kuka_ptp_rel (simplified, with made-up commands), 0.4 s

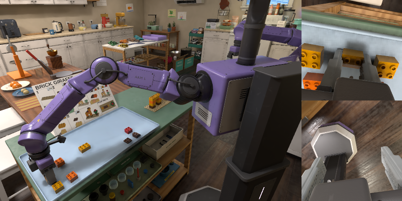R joints 155 70 51 129 79 119 -167, 355 -260 291, 0 0 -100, 0 -100 0, 94. L joints 141 61 -67 66 40 -58 39, 139 786 21, 0 0 -100, 88 47 0, 31. Torso joints 688. Base. Camera -465 564 618, 84 -29 -46, -34 -94 -2

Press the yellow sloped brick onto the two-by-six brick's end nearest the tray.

R: PTP_REL {A1 0.06, A2 0.18, A3 -0.11, A4 0.02, A5 -0.14, A6 0.08, A7 -0.15}
L: PTP_REL {A1 2.46, A2 -3.27, A3 -3.16, A4 2.47, A5 1.27, A6 -1.56, A7 -0.58}
L: GRIP(21.2)
